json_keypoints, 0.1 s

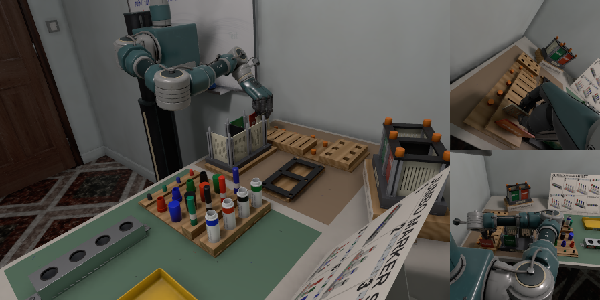R 443 95 89, 1 1 -100, 100 1 1, 4, tips 15 36 124, 24 55 126, 6 56 125, -10 40 66, -22 38 59. Base. Camera 1071 -715 490, -64 62 -46, 72 69 -8
{"arm": {"points": [442.3, 94.0, 208.5, 431.1, 94.6, 88.5, 455.4, 94.8, 88.6], "thumb": [15.0, 35.9, 124.2], "index": [23.8, 55.0, 125.6], "middle": [6.4, 55.5, 125.4], "ring": [-10.1, 40.2, 66.3], "little": [-21.6, 38.4, 59.1]}, "base": [0.0, 0.0, 0.000]}

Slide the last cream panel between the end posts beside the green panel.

{"arm": {"points": [442.3, 94.2, 208.5, 433.2, 94.7, 88.4, 453.2, 94.9, 88.6], "thumb": [15.0, 39.9, 124.2], "index": [23.8, 50.6, 124.8], "middle": [6.4, 50.9, 124.7], "ring": [-10.1, 40.1, 65.9], "little": [-21.1, 38.6, 58.6]}}
